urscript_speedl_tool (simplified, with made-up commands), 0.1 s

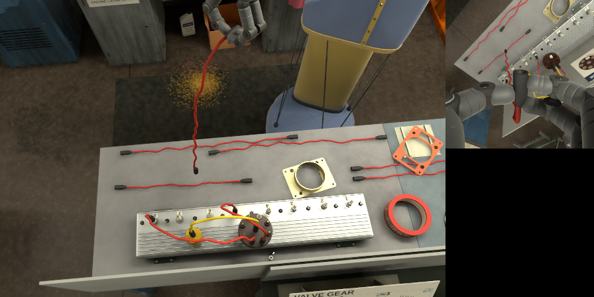R -2 660 582, -8 97 -23, 76 -9 -64, 8, tips 0 -16 157, 15 16 159, -15 14 159. Base. Camera 1350, -3 91 41, 100 3 0

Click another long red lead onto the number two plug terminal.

speedl(in_tool([-0.160, -0.109, 0.059, 0.03, 0.03, 1.08]), a=5)
rq_move(255)
set_thumb([0.000, 0.000, 0.000])
set_index([0.000, 0.000, 0.000])
set_middle([0.000, 0.000, 0.000])
set_base([0.000, 0.000, 0.00])
